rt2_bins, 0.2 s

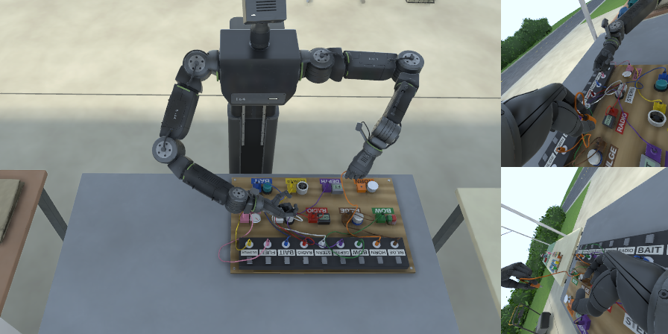R 458 115 192, -52 85 3, 76 49 -43, 13, tips 14 21 90, 14 57 92, 5 37 62, -8 34 55, -18 33 50. L 396 300 249, -14 -14 -98, -81 59 3, 3, tips 12 -28 105, 13 -48 106, 5 -38 53, -8 -35 47, -18 -35 43. Base. Camera 1261 -97 1436, -61 4 -79, 4 100 3

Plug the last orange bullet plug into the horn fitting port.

0 127 129 128 128 128 128 213 128 128 128 128 128 128 128 128 128 128 128 128 128 128 128 103 159 103 135 116 128 255 128 128 128 128 128 128 128 128 128 128 128 128 128 128 128 128 128 128
